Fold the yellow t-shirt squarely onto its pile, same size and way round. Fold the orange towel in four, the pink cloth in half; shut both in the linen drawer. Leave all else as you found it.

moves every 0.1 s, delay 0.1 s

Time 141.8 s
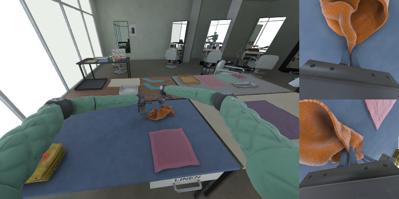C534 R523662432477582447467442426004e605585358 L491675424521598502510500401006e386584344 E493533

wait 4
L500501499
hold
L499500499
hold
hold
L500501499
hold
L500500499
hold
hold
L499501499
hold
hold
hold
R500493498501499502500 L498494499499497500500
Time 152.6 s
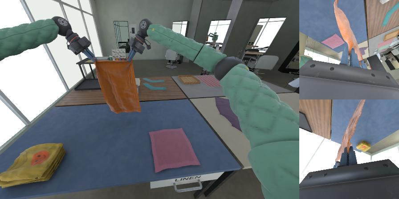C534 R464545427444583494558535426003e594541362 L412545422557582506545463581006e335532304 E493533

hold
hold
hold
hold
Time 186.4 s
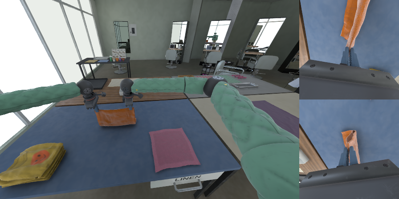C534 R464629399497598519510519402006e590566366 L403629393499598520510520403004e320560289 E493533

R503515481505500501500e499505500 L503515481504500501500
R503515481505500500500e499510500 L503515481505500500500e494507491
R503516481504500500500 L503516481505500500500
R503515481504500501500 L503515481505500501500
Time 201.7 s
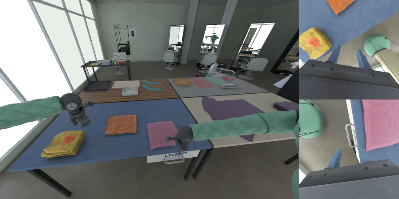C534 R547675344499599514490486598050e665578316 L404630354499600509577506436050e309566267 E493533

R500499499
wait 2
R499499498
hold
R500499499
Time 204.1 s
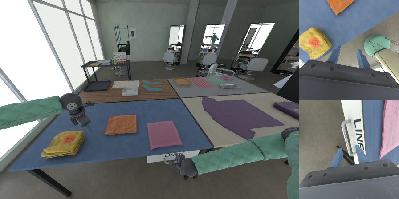C534 R552713342494585553491447584040e664604309 L404630354499600509577506436050e309566267 E493533

R500506501
R500501500
R500499499
hold
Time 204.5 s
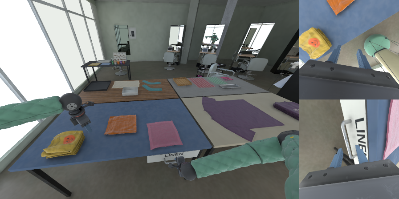C534 R551717343494582557491443581040e663607309 L404630354499600509577506436050e309566267 E493533

hold
R500502500e495500506
R500506501500500500496
R500509503
R500512505500501500494
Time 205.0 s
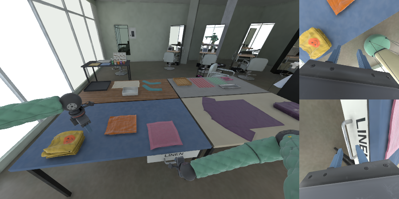C534 R551720343494582557491443582040e662608310 L404631355499600509577506436050e309566267 E493533

R500513505
R500513505
R500513505
R500512506
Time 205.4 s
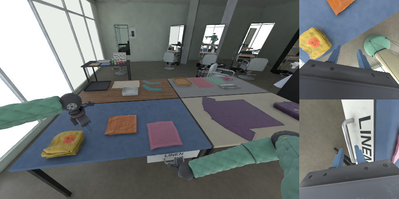C534 R551726346494582557492443582034e659611311 L404631354499600509577506436050e309566267 E493533

R500512507e490505509
R499512507500500500497
R499512508
R499511508
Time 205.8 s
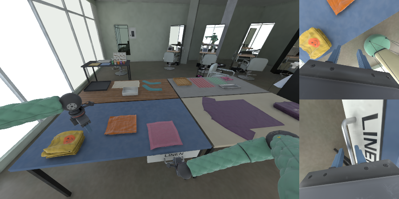C534 R551732349494582557492443582032e657613313 L404631354499600509577506436050e309566267 E493533

R500508507
R500505504
R501502502
R500500500
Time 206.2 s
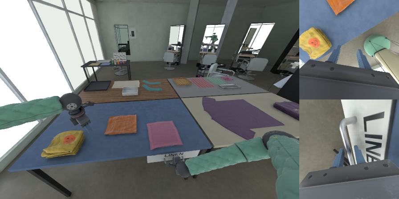C534 R551735352494582557492443582031e655615314 L404630354499600509577506436050e309566267 E493533

R500499499
hold
R501499499500500500485
hold
R501499499500500500469
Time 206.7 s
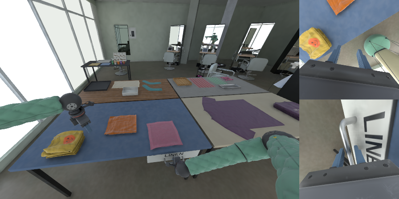C534 R551735352494582557492443582031e655615314 L404630354499600509577506436050e309566267 E493533

hold
R501500499501500500500
hold
R501500499500500500500
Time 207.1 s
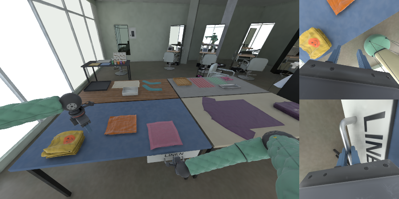C534 R551735352494582557492443581014e655615314 L404631354499600509577506436050e309566267 E493533

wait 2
R501500498
R501500497
R501500494
R502500491
R502500487 L501498498
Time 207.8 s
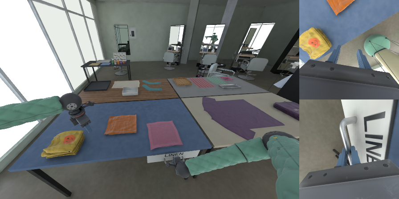C534 R551735352494582558491442581014e655615314 L404631354499600509577506436050e309566266 E493533

R502500485
R502500484
R502500484
R503500483
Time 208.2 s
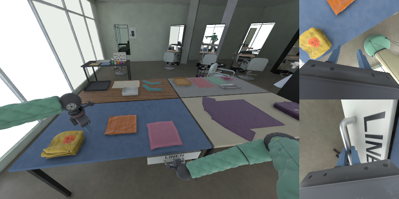C534 R551735348494581558491442581014e656616312 L404630354499600509577506436050e309565266 E493533

R503500482
R503500481
R503500481
R503500481
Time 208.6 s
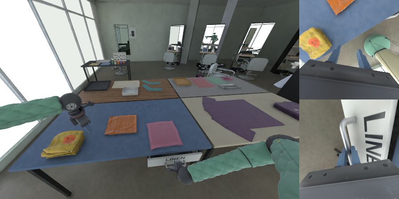C534 R552735343494581558491442581014e657617310 L404630354499600509577506436050e309566266 E493533

R503500480
R503500479
R503500478
R504500478
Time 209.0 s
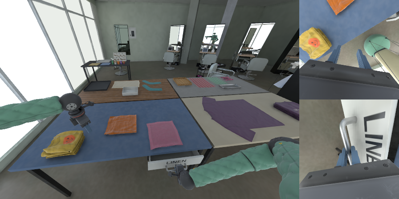C534 R552735337494581558491442581014e658618307 L404630354499600509577506436050e309566266 E493533

R504500477
R504500477
R504500476
R504500476
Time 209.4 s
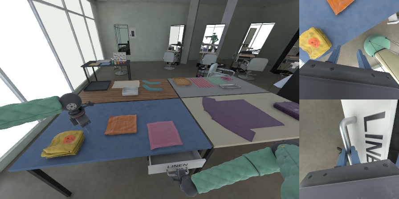C534 R553735330494581558491442581014e660619304 L404630354499600509577506436050e309566266 E493533

R504500475
R504500474
R504500473
R505500472
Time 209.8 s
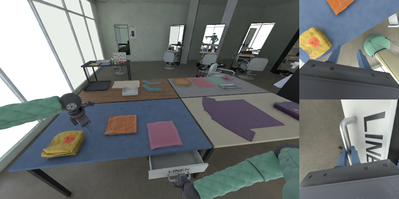C534 R554735322494581558491442581014e661621301 L404630354499600509577506436050e309566266 E493533

R505500472
R505500472
R505500471
R505500474
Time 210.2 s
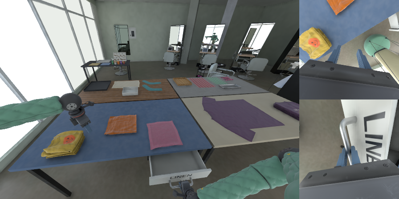C534 R555735313494581558491442581014e663623297 L404630354499600509577506436050e309566266 E493533

R504500477
R504499484
R503499489
hold
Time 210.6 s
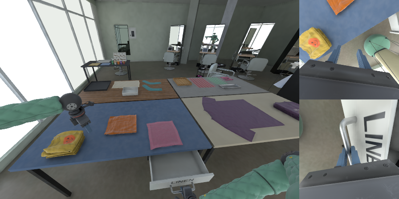C534 R555735307494581558491442581014e663624294 L404630354499600509577506436050e309566267 E493533

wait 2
R503499493
R503499491
R503499489
R503499488
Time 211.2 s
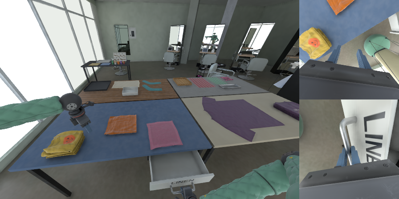C534 R555735306494581558491442581014e664625293 L404631354499600509577506436050e309566267 E493533

R503499488
R503499488
R503499488
R503499488
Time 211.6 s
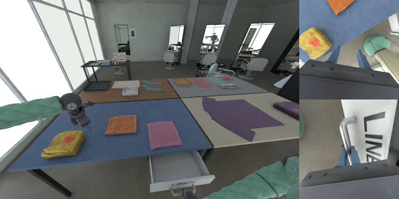C534 R556735303494581558491442581014e664625292 L404630354499600509577506436050e309566267 E493533

R503499488498500500500
R503499487e500499502
R503499487
R503499488
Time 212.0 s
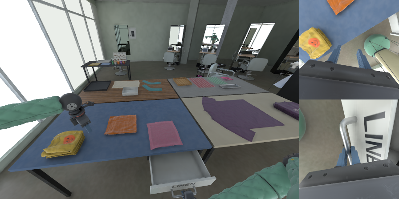C534 R556735301494582557491442581014e664625292 L404630354499600509577506436050e309566267 E493533

R503499489
R503499488
R503499488
R503499488
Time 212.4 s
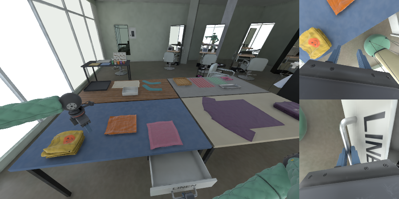C534 R556735298494582557491442581014e664626291 L404630354499600509577506436050e309565267 E493533

R503499488
R503499489
R503499489
R503499488
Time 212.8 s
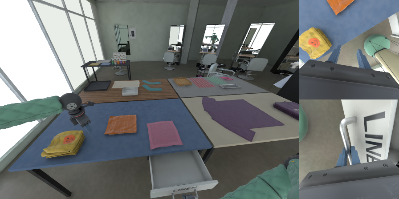C534 R556735296494582557491442581014e664626290 L404630354499600509577506436050e309566267 E493533

R503499488
R503499488
R503499488
R503499488
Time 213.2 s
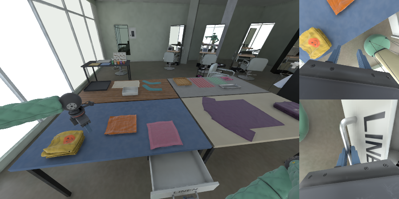C534 R557735294494582557491442581014e665627289 L404630354499600509577506436050e309566267 E493533

R503499488
R503499488
R503499488
R503499488
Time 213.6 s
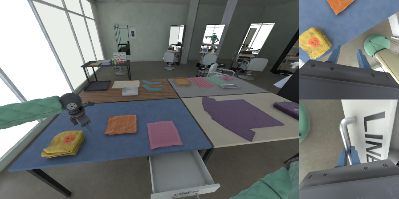C534 R557735291494582557491442581014e665627288 L404630354499600509577506436050e309566267 E493533

R503499488e499499502
R503499488
R503499488
R503498488
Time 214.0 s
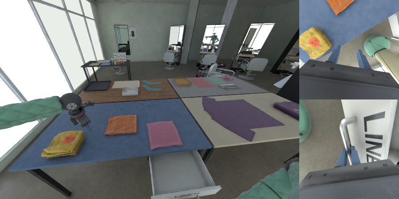C534 R557735289494582557491442581014e665628288 L404630354499600509577506436050e309566267 E493533

R503498488
R503498488
R503498488
R503498488
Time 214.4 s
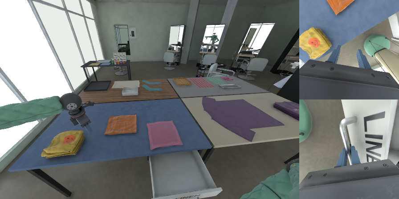C534 R557735286494582557491442581014e665628287 L404630354499600509577506436050e309566267 E493533

R503498488
R503498488
R503498488
R503498488
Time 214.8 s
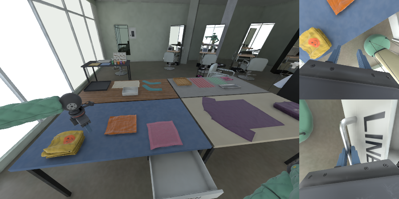C534 R558735284494582557491442581014e665629286 L404630354499600509577506436050e309566267 E493533

R503498488
R503498488
R503498488
R503498488
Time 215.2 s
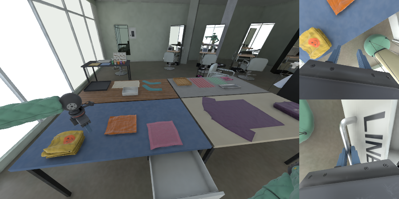C534 R558735281494582557491442581014e665630285 L404630354499600509577506436050e309566267 E493533

R503498488
R503498488
R503498488
R503498488
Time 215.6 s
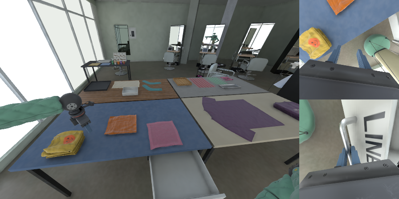C534 R558735279494582557491442581014e665630284 L404630354499600509577506436050e309566267 E493533

R503498488e500499502
R503498488
R502498489
R502498488
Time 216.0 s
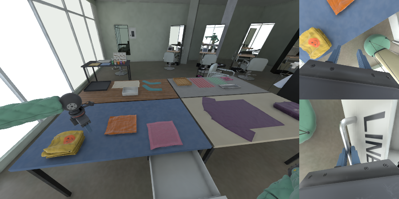C534 R558735276494582557491443581014e665631284 L404631354499600509577506436050e309566267 E493533

R503498488
R503498488
R503498488
R502498488
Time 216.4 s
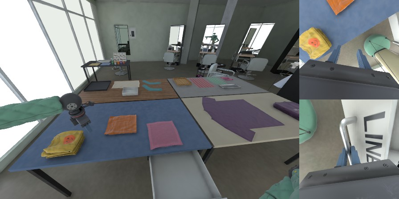C534 R558735274494582557491442581014e665632283 L404631354499600509577506436050e309566267 E493533

R502498488
R502498488
R502498488
R502498488
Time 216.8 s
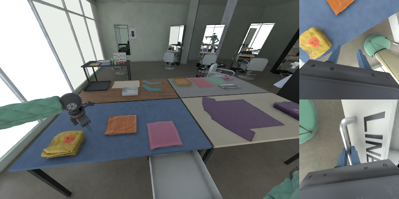C534 R559735271494582557491442581014e665632282 L404631355499600509577506436050e309566267 E493533

R502498488498500500500
R502498488
R502498488e504500492
R502498488e505500489
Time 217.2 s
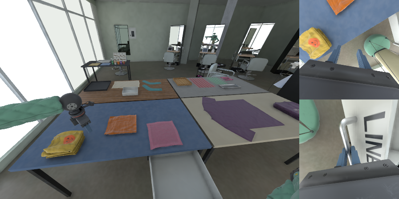C534 R559735269494582557491443582014e665633281 L404631355499600509577506436050e309566267 E493533

R502498488e505500489
R502498490e503499493
hold
hold
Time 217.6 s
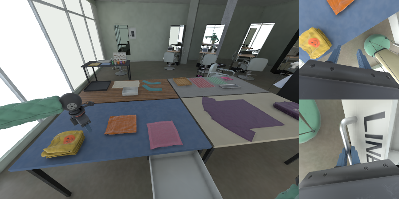C534 R559735267494582556491443582014e666633277 L404630355499600509577506436050e309566267 E493533

hold
R501498496500500500510
R501498497500500500516
hold
R501498500
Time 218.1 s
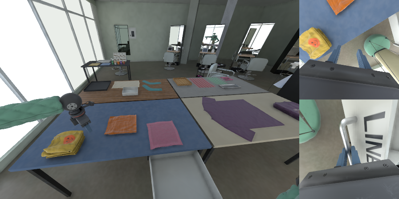C534 R559735266494582556491443582024e666633276 L404630355499600509577506436050e309566267 E493533

hold
hold
hold
hold
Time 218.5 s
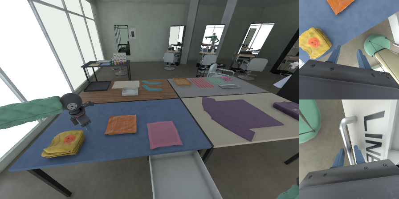C534 R559735267494582556491443582030e666633277 L404631355499600509577506436050e309566268 E493533

hold
hold
R500495496
R501491492501500500500
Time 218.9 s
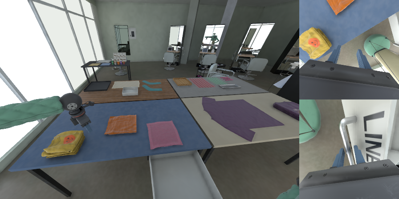C534 R559735267494582556491443582030e667633277 L404630355499600509577506436050e309566268 E493533

R501487488
R501484486
R502483488
R502484492500500501500
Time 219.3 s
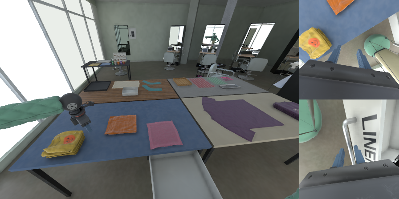C534 R560729262494582557491443582030e668632274 L404630355499600509577506436050e309566268 E493533

R504486497495500505500
R508487500489500508503 L500499501
R513486501487500508500 L500499503
R518486502487499509500e526444494 L500498503
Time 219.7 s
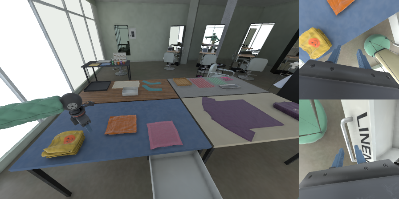C534 R562723261487587548496451587033e674623272 L404631356499600509577506436050e309566268 E493533

R523487502486499509500 L500498504
R525487503486499509500 L500498505
R527487503486499509500 L499499506
R529486504487500508504 L498499507
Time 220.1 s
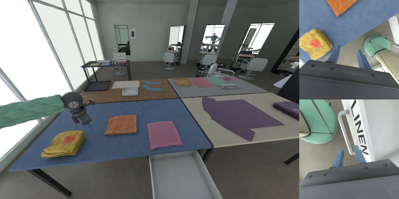C534 R572717262475592529500470595033e685597266 L403630358499600509577506436050e309566269 E493533

R531486506488500505500 L498499508500498500500
R534485507489501501505 L498499511499497500500
R538484509489501498500 L498499515498496500500
R540484511489501497500e503478482 L498499519498496499500e507498518
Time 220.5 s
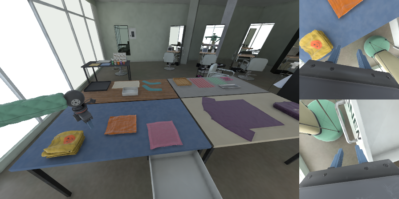C534 R587711265470595512502488599038e691573252 L403630363499600508579505439050e310566273 E493533

R534486513490501497500e501470484 L497499521499495499500e508497518
R529486514490501497504e500475491 L496499523499495500500
R517487521492503496500e500490497 L497500525499494500500
R506491528495504495500e500504505 L497501527498493499500
